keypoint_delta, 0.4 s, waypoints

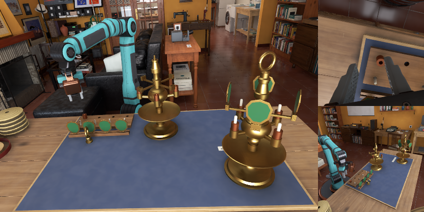R -443 421 934, -1 100 1, 92 0 39, 42. Base. Camera 1405, -4 47 88, 100 8 0

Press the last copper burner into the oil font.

R530559472518500476483500523 B500500500
